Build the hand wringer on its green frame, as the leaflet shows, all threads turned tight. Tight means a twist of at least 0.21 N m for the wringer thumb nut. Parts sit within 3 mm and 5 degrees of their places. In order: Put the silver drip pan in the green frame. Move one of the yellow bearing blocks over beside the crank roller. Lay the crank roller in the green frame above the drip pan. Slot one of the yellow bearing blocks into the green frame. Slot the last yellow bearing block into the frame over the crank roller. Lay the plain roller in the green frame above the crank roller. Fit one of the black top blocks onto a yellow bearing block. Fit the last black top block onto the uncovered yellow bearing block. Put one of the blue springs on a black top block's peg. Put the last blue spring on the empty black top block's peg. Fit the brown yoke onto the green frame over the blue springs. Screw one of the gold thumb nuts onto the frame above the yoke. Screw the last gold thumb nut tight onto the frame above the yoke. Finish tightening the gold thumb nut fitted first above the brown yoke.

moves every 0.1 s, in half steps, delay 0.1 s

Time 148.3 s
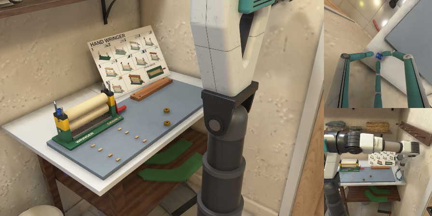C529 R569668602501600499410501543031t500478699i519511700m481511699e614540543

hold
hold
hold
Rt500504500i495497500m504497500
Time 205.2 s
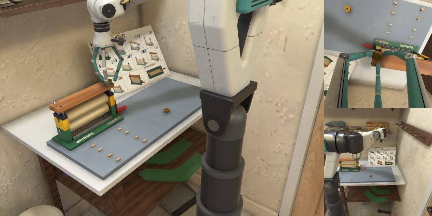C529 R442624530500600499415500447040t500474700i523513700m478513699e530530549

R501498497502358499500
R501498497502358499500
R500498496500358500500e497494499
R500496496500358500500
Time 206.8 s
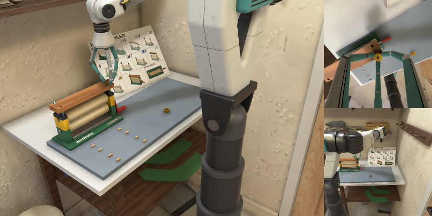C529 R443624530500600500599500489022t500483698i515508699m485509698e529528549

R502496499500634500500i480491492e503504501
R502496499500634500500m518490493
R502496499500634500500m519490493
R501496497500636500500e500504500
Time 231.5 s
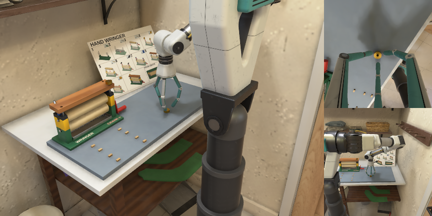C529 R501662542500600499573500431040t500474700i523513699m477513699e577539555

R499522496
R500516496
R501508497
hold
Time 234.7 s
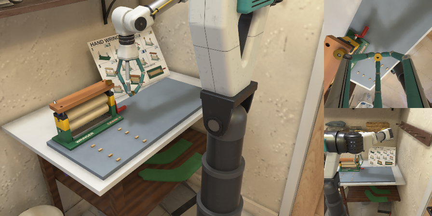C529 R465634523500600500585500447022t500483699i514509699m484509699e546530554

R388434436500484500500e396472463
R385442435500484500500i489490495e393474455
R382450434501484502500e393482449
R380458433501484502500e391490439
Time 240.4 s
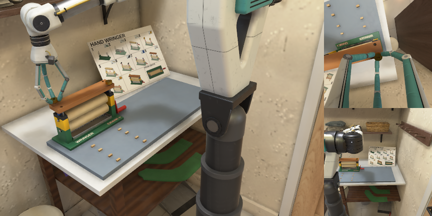C529 R399623491500600500401500490021t500483699i516507699m484505699e486528512

R500498496500644500500i486491495e498492494
R500498496501644502500
R500498496501644502500m513494495e496490495
R500498496500644500500
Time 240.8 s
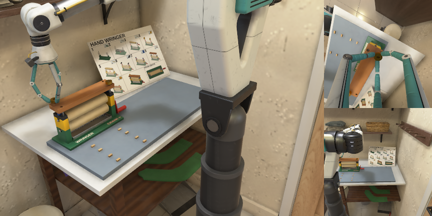C529 R399623491500600500433500574021t500483699i516507699m485506699e486527512

R499498498500644500500
R499498498500644500500e495492493
R499498498500644500500
R499498498500636500500t500513495i483491493m515494494
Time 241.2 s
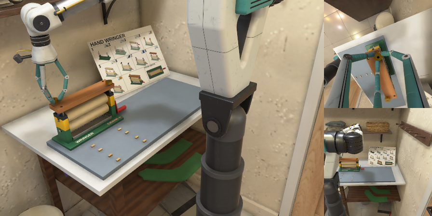C529 R399623491500600500499500600021t500483699i516507699m485506699e486525512

R499498498500598500500t500515495i480489492m517493493
R499498498500554500500t500511496i485492494m513495495
Rt500512496i483490493m516494494
R502498499t500514495i480489492m518492493
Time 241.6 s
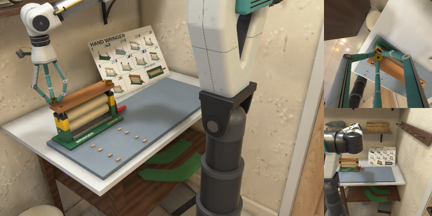C529 R399624491500600500558500581021t500484699i516508699m485507699e486524511

Rt500515495i478488491m520491492
hold
Rt500508498i489494496m510496497
Rt500499500i500500501m500500501
Ri501500500m499501500
Rt500499500i501501500m499501500
Rt500499499i502501499m499501499
Rt500498500i502502500m498502500
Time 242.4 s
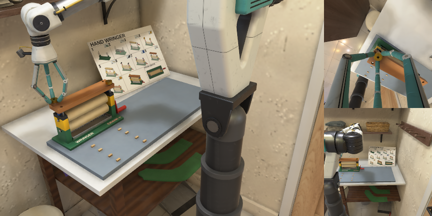C529 R399623491500600499559500581025t500481699i518508699m483508699e486524511

Rt500493500i505504500m495504500
Rt500492500
R500498496t500495500m496503500
Ri501501500
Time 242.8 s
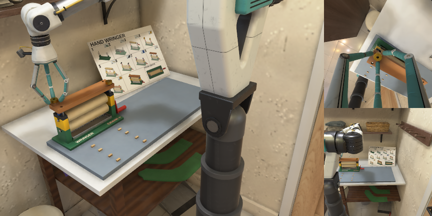C529 R399624491500600500559500581034t500476699i521511699m480511699e486524511

R500498496502492499500e496498495
R500500496502476499500e496500495
R501500497500446500500
R501500497500410500500
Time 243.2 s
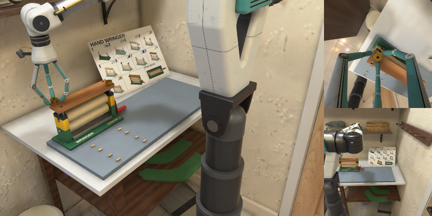C529 R399624491500600500557500582040t500473699i523513699m477513699e486524511

R501500497500382500500e500514500
R501500497500368500500
R500498496500362500500e499508498
R500498496500360500500
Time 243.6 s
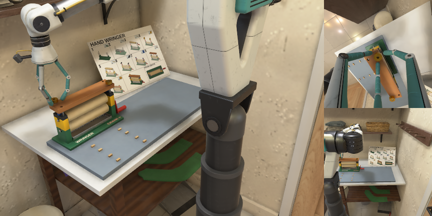C529 R399624491500600500499500600040t500473699i523513699m477513699e486526511

R501496497500358500500
R501496497500358500500e503510501
R501498497500358500500
R500498496500358500500
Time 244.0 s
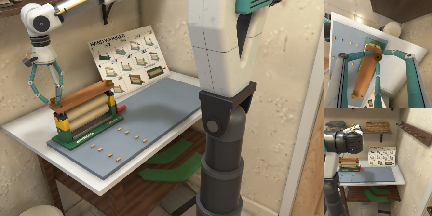C529 R399624491500600500427500568040t500473699i523513699m477513699e486527512

R500500496500358500500e502510499
R501498497500360500500
R501498497500360500500
R501498497500358500500e499510498
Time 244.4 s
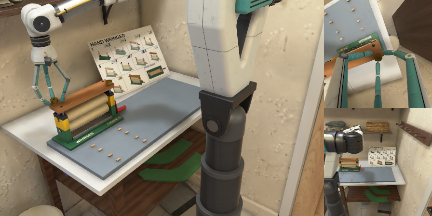C529 R399624491500600500400500493040t500473699i523513699m477513699e487528512

R501498497500358500500
R499498498500358500500e498502494
R501498497500360500500
R500498496500360500500
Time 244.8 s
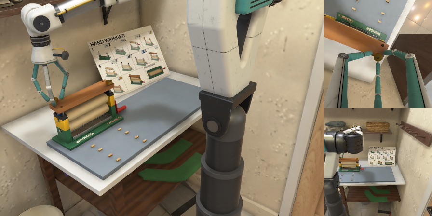C529 R399624491500600499429500429040t500473699i523513699m477513699e487530513

R500498496501358502500e500510500
R501498497501358502500
R501498497500358500500e499504496
R501498497502358499500
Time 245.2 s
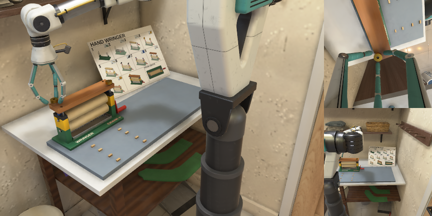C529 R399624491500600500513500401040t500473699i523513699m477513699e487531513

R501498497502358499500t500504500i495498500m504498500
R500498496500358500500t500510500i490495500m509495500e501502497
R501498497500360500500t500502500i499500500m501500500
R501498497500360500500t500505499i494497498m506497498
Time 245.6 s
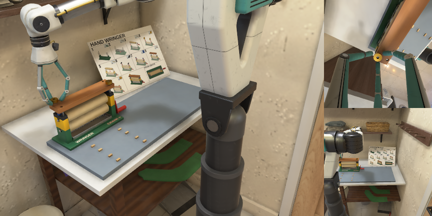C529 R399624491500600500582500442030t500478699i518510699m481511699e487531513

R501498497500384500500t500511497i486492495m514492495
R501498497500426500500t500518495i478487492m522487492
R500498496500488500500m519490493e501498497
R500498496501554502500i482489493
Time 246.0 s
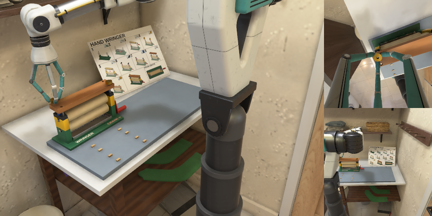C529 R399624491501600500600499502022t500482698i514509698m485508698e487532513

R500496496501600502500m519490493e494494496
R501498497500624500500i481491493m518488493
R501498497500632500500
R501498497500634500500e496496495
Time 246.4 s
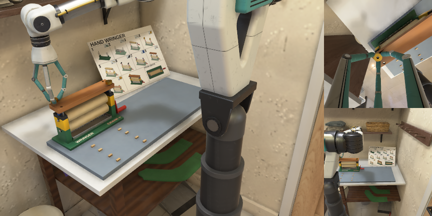C529 R399624491500600500593500464021t500483698i515507698m486509698e487531513

R501498497500636500500
R501496497500636500500
R501496497500636500500e497498497
R501496497500636500500i480492492m517487493
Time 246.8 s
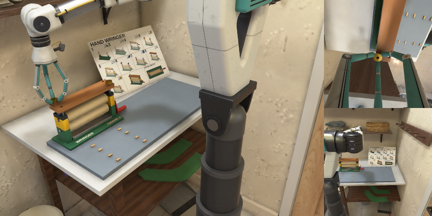C529 R399624491500600500550500414021t500483698i515508698m486509698e487531513

R501496497500636500500
R501498497500636500500e493496494
R501498497500636500500
R499496498500634500500
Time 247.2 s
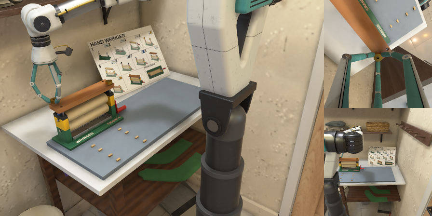C529 R399624491500600500465500406021t500483698i514509698m485509698e487530513

R501496497500634500500e497498497
R501496497500636500500
R501496497500636500500e493494494
R501496497500636500500
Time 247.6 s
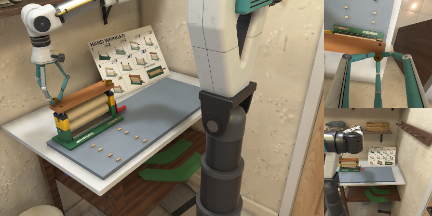C529 R399624491500600500414500449021t500483698i514509698m485509698e487529513

R501496497500636500500e493492492
R501496497500636500500
R501496497500636500500
R502496499500636500500e496494495
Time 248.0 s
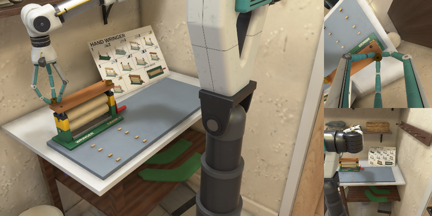C529 R399624491500600500406500534021t500483698i514508698m485509698e486528512

R502496499500636500500
R501496497500634500500
R503496497500634500500e493492492
R503496497500636500500
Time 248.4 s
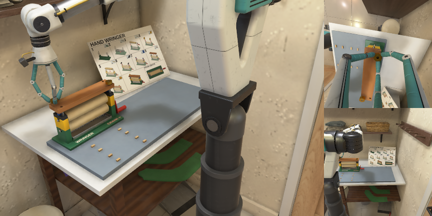C529 R399624491500600500449500586021t500483698i514508698m485509698e486527512

R503496497500636500500
R503496497500636500500
R503496497500612500500e493490492
R503496497500570500500
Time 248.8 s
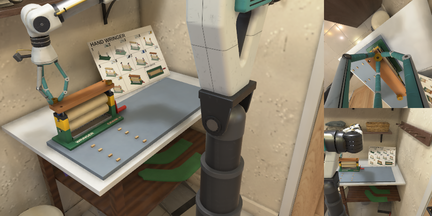C529 R399624491500600500524500597021t500483698i514508698m485509698e486525512

hold
hold
Ri480492493m518487493
hold
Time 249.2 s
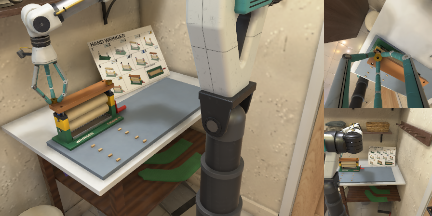C529 R399624491500600500560500580021t500483698i514508698m485509698e486524511

Rt500510497i485494495m514490495
Rt500503499i495498498m505497498
Rt500499500i501500500m499500500
Rt500499500i501501500m499501500
Rt500499500i501501500m498501500
Rt500498500i501501500m498501500
Rt500495500i504503500m496502500
Rt500495500i505503500m495502500
Rm496502501
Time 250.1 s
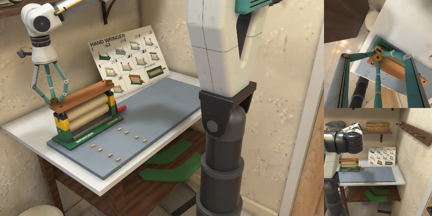C529 R399624491500600500561500580030t500478699i518510699m482511699e486524511

Rt500498501
R500498496500498500500m499501501
R500498496500484500500
R501500497500464500500i501501501
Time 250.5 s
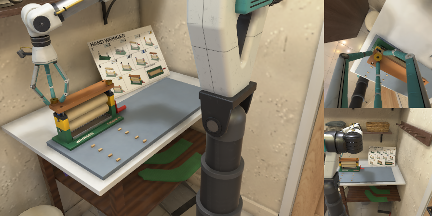C529 R399624491500600500560500580039t500474700i522513699m478513700e486524511

R501500497502428499500
R501500497502396499500e499514498
R501498497500372500500
R501498497500362500500e500510500
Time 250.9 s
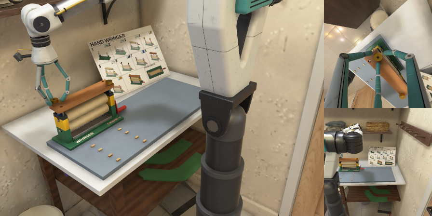C529 R399624491500600500530500595040t500474700i523514700m478513700e486525511

R501498497500360500500
R499498498500358500500
R500498496500358500500e499510498
R500498496500358500500
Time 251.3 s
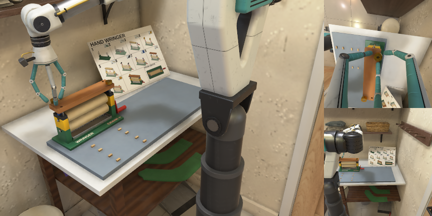C529 R399624491500600500443500582040t500474700i523514700m478513700e486527512

R500498496500358500500
R501498497500358500500e497512497
R501498497500358500500
R501498497500358500500
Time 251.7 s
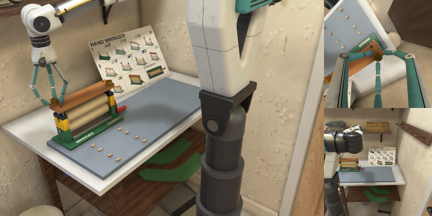C529 R399624491500600500401500515040t500474700i523514700m478513700e486528512

R501498497500358500500e502508499
R501498497500358500500
R501498497500358500500e499504496
R501498497500358500500
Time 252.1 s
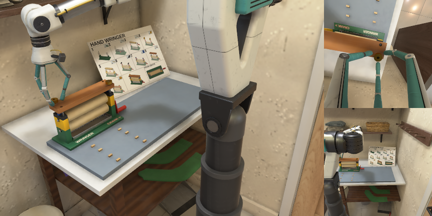C529 R399624491500600499422500438040t500474700i523514700m478513700e487529513

R501498497501358502500
R500498496501358502500e497504497
R500498496500358500500
R500498496502358499500
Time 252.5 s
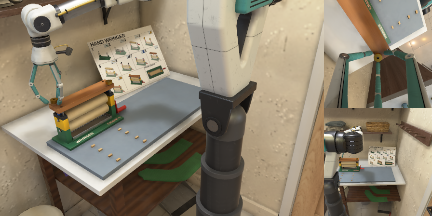C529 R399624491500600499482499402040t500474700i523514700m478513700e487530513

R500498496500358500500e499506496
R501498497500358500500t500503500i497498500m503498500
R500496500501358502500t500509500i492495500m505497500
R501498497501358502500t500506500i495497500m505497500e497504499
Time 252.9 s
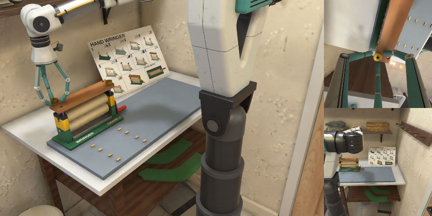C529 R399624491500600500568499427036t500476700i522513700m479512700e487531513

R501498497500358500500t500506500i495497500m505497500
R501498497500364500500t500501500i499499500m501499500
R501498497500402500500t500506498i493496498m507496498
R501498497500454500500t500512495i485491494m514492494
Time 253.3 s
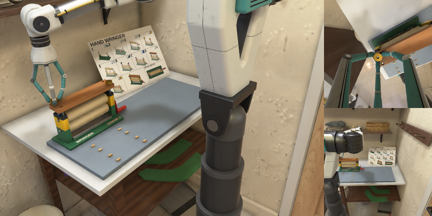C529 R399624491500600500600500497025t500481700i516510700m483509700e487532513

R500498496500524500500t500515495i482489493m517490493e499500496
R500498496500580500500m517491493
R502496495500614500500t500513496e499494498
R501496497500630500500
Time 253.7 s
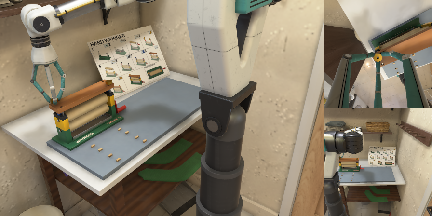C529 R399624491500600500599500483021t500483699i515508699m486509699e487532513

R501496497502634499500t500514496i482491493m515489494
R501496497502636499500e495494493
R501496497502636499500t500514495i481491492m516488493
R501496497500636500500
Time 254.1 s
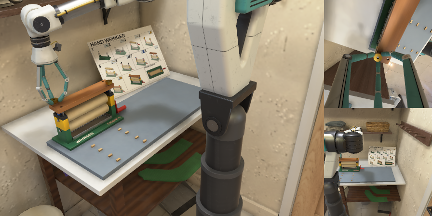C529 R399624491500600500559500419021t500483699i515508699m486509699e487531513

R501496497500636500500e499498498
R501496497500634500500
R501496497500634500500
R500496496500636500500t500510497i486492495m511490495e496496495
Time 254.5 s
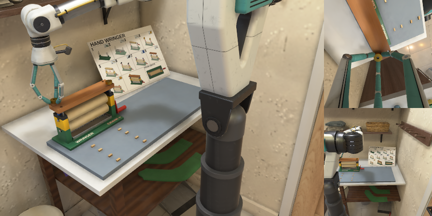C529 R399624491500600500485500401021t500484698i515509699m485509699e487531513

R501496497500636500500
R501496497502636499500
R501496497502636499500e498492494
R501496497500636500500
